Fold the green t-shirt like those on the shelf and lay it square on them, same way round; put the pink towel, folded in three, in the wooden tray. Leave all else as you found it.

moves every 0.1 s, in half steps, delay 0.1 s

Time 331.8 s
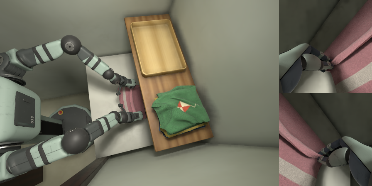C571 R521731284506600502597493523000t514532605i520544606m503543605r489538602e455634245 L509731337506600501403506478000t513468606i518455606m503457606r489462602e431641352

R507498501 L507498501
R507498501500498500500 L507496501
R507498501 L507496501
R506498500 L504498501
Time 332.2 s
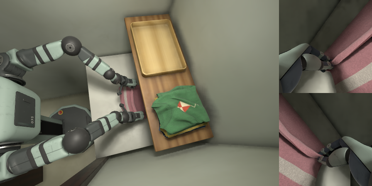C571 R522731285506600502597493524000t514532605i520544606m503543605r489538602e455635245 L511731337506600502403507478000t513468606i518455606m503457606r489462602e431641352

R503498500 L503498500
L501498501500498497500
R500500500 L500498500
L499498499500500500500
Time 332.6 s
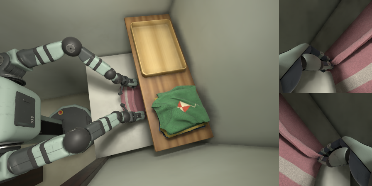C571 R524731285506600502597493524000t514532605i520544606m503543605r489538602e455636245 L512731337507600502403507477000t513468606i518455606m503457606r489462602e431642351

R499498499 L499498499
hold
Ri497489495r500501500
Rt500511495i498497498m501503499r499508501 Lt501485495i499506498m500500499r499492502
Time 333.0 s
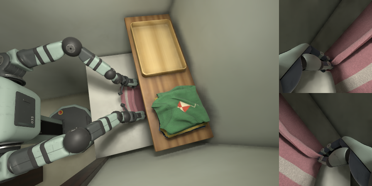C571 R524731285506600502597493524000t514532605i520544606m503543605r489538602e455636245 L512731337507600502403507477000t513468606i518455606m503457606r489462602e431642351

R499498499t499492500i499512501m501512501r498519502 L500498500t500507499i500489500m500489499r498479502
R501498499t499479500i499523501m501521501r500527501 Lt500521498i499477499m500478500r500473501
R503498500t500475500i499524499m500519500r500522499 L503498500t500523498i499477498m500474499r501479499
R503498500i498517498m500515499r501512498 L504498501t500521498i499481498m500482499r502489498
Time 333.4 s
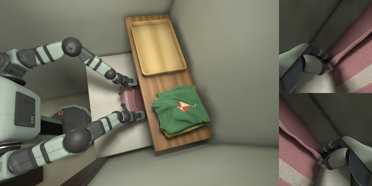C571 R525731285506600502597494524032t512517605i519563607m504561606r488562604e455637245 L513731338507600502403507477031t513482605i518438606m503438606r488438604e431642351

R504496501t500492499m500509499r501508498 L504496501t500510499i500492499m500492499r501492498
R504496501i500502500m500505500 L503494500i500498500
R504494501 L504492498r500496500
R506490500 L506490500
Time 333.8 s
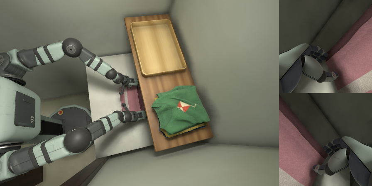C571 R526730286506600502597494524048t512509604i518570605m504570605r489570602e455638246 L514730338507600502403507477049t513492604i518430605m503430605r489430602e432642350

R506486500 L507488501
R506482500 L506482503t500499500
R504476501 L504476501
R503472500 L500472500
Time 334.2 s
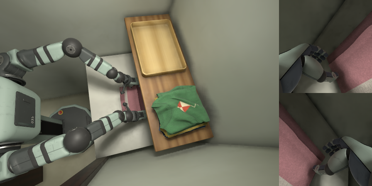C571 R528727286506600502597493524048t512509604i518570605m504570605r489570602e455636246 L516727338507600502403507477049t513491604i518430605m503430605r489429602e432641350

R497472497 L497472497e499492501
R491474498 L491472498e498494509
R487476496 L489476498e496490507
R490484496 L490486499
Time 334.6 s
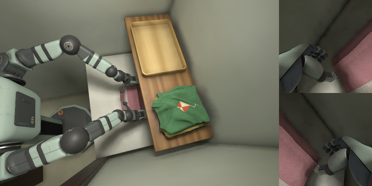C571 R527721286506600502597493524048t512509604i518570605m504570605r489570602e454631245 L515721338507600502403507477048t513491604i518430605m503430605r489429602e430637352

hold
hold
hold
hold
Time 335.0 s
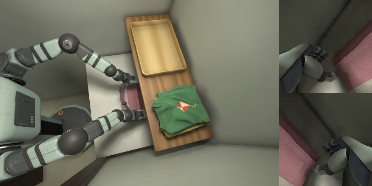C571 R526721286506600502597493524048t512509604i518570605m504570605r489570602e454630244 L514721338507600502403507477048t513491604i518430605m503430605r489429602e430637352

R489496498499500499500 L490496496
R481494497500500497500 L481494494501502499500
R471492496500498497500 L473492492
R464492492500498497500 L464492489500502497500
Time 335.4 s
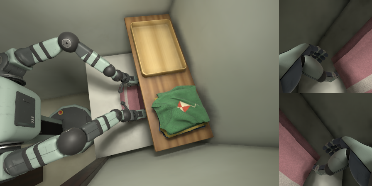C571 R523720285508600502597492525048t512509604i518570605m504570605r489570602e453627244 L511720337508600502403508478048t513491604i518430605m503430605r489429602e429635353

R457494491501496496500 L457492485500504497500
R449496492501496496500 L451494483500504497500
R446498492501496496500 L448498483501504496500
R447502490 L447502485
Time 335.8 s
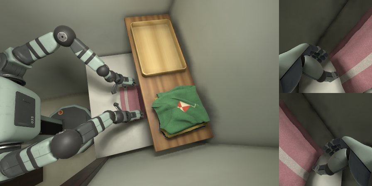C571 R514719284510599502596489527048t512509604i518570605m504570605r489570602e452622243 L503719334510599502402510481048t513491604i518430605m503430605r489429602e426631357

R448510489500498497500 L450510484500502497500
R450516490 L453514487500502497500
R457516491501498499500e503504497 L457516488501502499500
R466516493503500497500e505510497 L465516491501500499500
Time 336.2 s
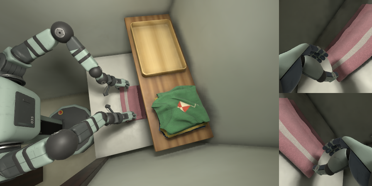C571 R504722282512599503595487529048t512509604i518570605m504570605r489570602e450619242 L492722331512599502402513482048t513491604i518430605m503430605r489429602e424629360

R474514493 L474514490501500499500
R480510495 L483510492
R489504498500498500500 L490504496
hold
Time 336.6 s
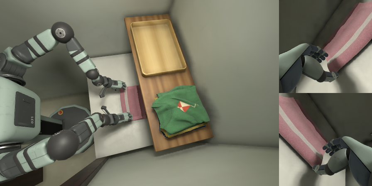C571 R499725281514599504595486529048t512509604i518570605m504570605r489570602e451620242 L488725330513599503402514483048t513491604i518430605m503430605r489429602e424630361

hold
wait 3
R500500500
hold
hold
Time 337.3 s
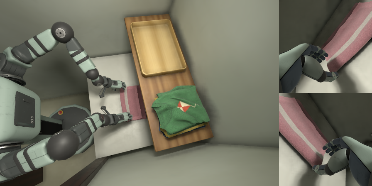C571 R499725281514599504595486529048t512509604i518570605m504570605r489570602e451620242 L488725330513599503402513483048t513491604i518430605m503430605r489429602e424630361

hold
R499500499t500503500i500497500m500497500r500497500 L500500500500502497500t500497500i500503500m500503500r500503500
R500502500500502497500t500507500m500499500 L503504500t500494500m500501500
R501506499t500502500i500499500m500499500r500499500 L506508500t500498500i500501500r500501500
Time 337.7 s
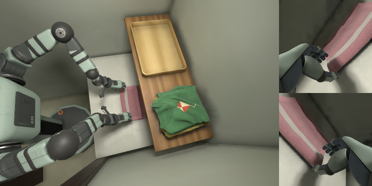C571 R499725281514599504595486529046t513510604i518568605m504569605r489569602e451620242 L488725330514599503402515483046t513490604i517432605m503431605r489431602e424631361

R503508500501504499500t500503500i500499500m500499500r500499500 L508510500500502497500t500497500i500502500m500501500r500501500
R503512500503504497500t500499500m500498500 L509512502501502496500t500501500i500501500r500501500
R501514501501504496500 L509514502500502494500
R500518500 L506518500
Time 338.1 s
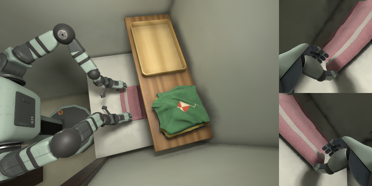C571 R500728282516599504595484526042t513513604i518567605m504567605r489567602e451622243 L490728331516599503403517485042t513487604i517433605m503432605r489432602e424633361

R497520500501502499500 L501522501
R499518499 L500518500
R499516499 L500514497
R499510499 L500510497e503514500
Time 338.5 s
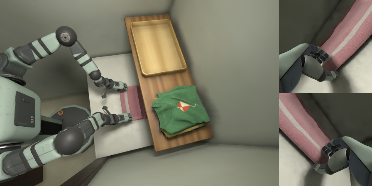C571 R500732282517598504595483525042t513512604i518567605m504567605r489567602e453627245 L491732331517598502403517485043t513488604i517433605m503433605r489433602e426637361

R497508497 L499508499e500512503
Le501510501
hold
hold
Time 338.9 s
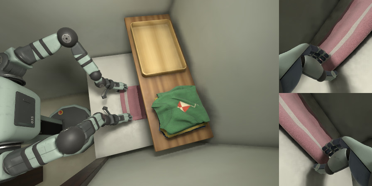C571 R500734282517598504595483525042t513512604i518567605m504567605r489567602e453628245 L491734331517598502403518485043t513488604i517433605m503433605r489433602e426638361

hold
R500502500 L500502500
L500504500
R499504499 L499504499
R499504499 L499502499
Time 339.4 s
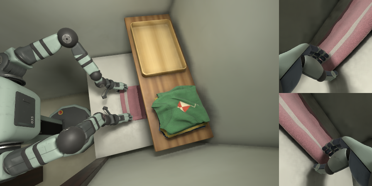C571 R500734282517598504595483525042t513512604i518567605m504567605r489567602e453629245 L491735331517598502403517485043t513488604i517434605m503433605r489433602e426639361

L499502499
R499502499 L499504499
R499504499 L501504499
L501504499
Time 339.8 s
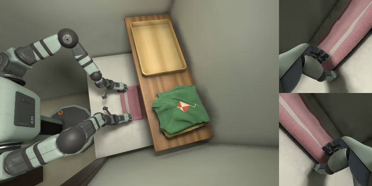C571 R500735282517598505595482525042t513512604i518567605m504566605r489567602e453630246 L492735331518598502403518485042t513488604i517434605m503433605r489433602e426640361

L499502499
R499500499 Li500499500m500500501
R499502499i499500500 L499502499
L499504499
R500502500
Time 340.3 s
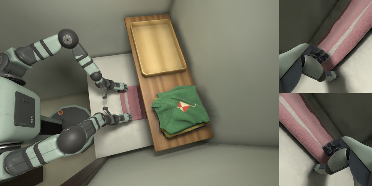C571 R500735282517598505595482525042t513512604i518567605m504566605r489567602e453630246 L492736331518598502403518485042t513488604i517434605m503433605r489433602e426640361

Ri500499500
hold
Rm499501500 Lt499500501i501499501m501500500
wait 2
Rt500501500i500498499m500499500r500499500 Lt500499500i500501500m500502500r500502500
R501500499t500505500i500495500m501496500r500495500 L500504500t500495500i500505500m500505500r500505500
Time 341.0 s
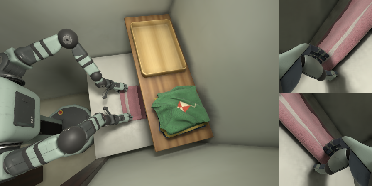C571 R500736282517598505595482525042t513512604i517567605m503567605r489567602e453630246 L492736331518598502403518485042t513488605i518433606m504433605r489433602e426640361

L503504500i500507500r500505500
R503500500t500505500i500495500m500496500r500495500 Lm500505500r500505500
R503500500t500504500i500495500m500496500r500495500 L500504500t500495500i500507500m500505500r500505500
R503500500t500504500i500495500m500496500 L500504500t500495499i499508499m500505500r500506500
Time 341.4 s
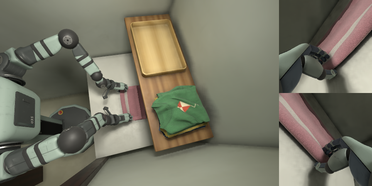C571 R501736282517598505595482525034t513516604i517563605m504563605r489563602e453630246 L493736331518598502403518485034t513484605i518438606m504437605r489437602e427640360

R503502500i500495500m500496500r500496500 L500502500t500494499i499508499m499505500r500505500
R503502500t500504500i500495500m500496500r500496500 L500504500t500495500i500508499m499505500r500506500
Rt500504500i500494500m500496501r500496500 L501504499t500496500i500507500m500505500r500506500
R501502499t500504500m500496501r500496500 Lt500495500i500507500m500505500r500506500
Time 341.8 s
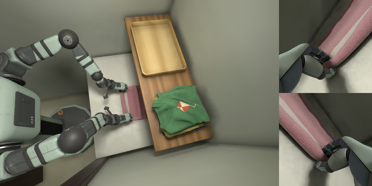C571 R502736282517598505595482525026t513520604i517558605m503558605r489558602e454631246 L493736331518598502403518485025t513480605i518444606m503442605r489443602e427640360

R503504500t500505500i500494500m500495500r500496500 L500506500t500494499i500507499m500505500r500506500
R503504500i500493500m500494500r500496500 L500506500i500509499m500505500r500506500
R503502500t500505500i500493500m500494500r500496500 L500506500t500496500i500505499m500505500r500506499
R501504499t500505500i500492499m500494500r500496500 L500506500t499498500m500505500r500507499
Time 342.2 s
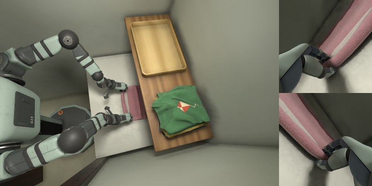C571 R503736283517598505595482525016t513524605i518553606m503553606r489553602e454631246 L494735331518598502403518485018t513479605i518448607m503448606r489451603e427640360

R500504500t500505500i500491499m500494500r500495500 L500506500m500506500r500507499
R500506500t500506500i500491499m500493499r500495500 L500504500i500502499m500506500
R500506500t500507499i500497499m500493499r500495500 L500506500501500501500t500496499m500506499r501506500
R499504499t500503499m500493499r500495500 L500506500t500486497i500506498m500502498r501502500
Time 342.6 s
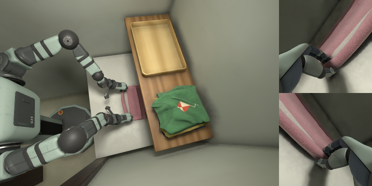C571 R504735283518598505595482525011t513525605i518549607m503549606r489548602e454631246 L495735331518598502403518485018t513481606i518450606m503451606r489456603e427640360

Rt500508498i499493498m500497499r500494500 Lt501479494i499510497m500504497
R499506499t500515495i499487496m500496497r500493500 Lt502474491i499512495m500505497r500500499
Rt501523492i499483495m501494496 Lt502478492
Rt502525490i499483493m501493496
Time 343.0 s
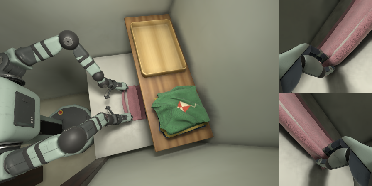C571 R504735283517598505595482525008t513526605i518547607m503547606r489541603e454631246 L496735331518598503403519485008t513473604i517453605m503453605r489457603e427640359

R496504499 Li500511496m501505498
Rt501524491i496485494
Ri494487495
hold
